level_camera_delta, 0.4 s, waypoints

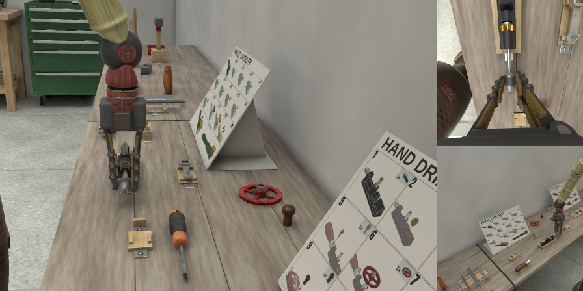R -187 420 927, -1 100 0, 99 1 17, 25. Base. Camera 1255, 1 34 94, 100 -4 0

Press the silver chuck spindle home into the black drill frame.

R498499510500500500475 B500500500
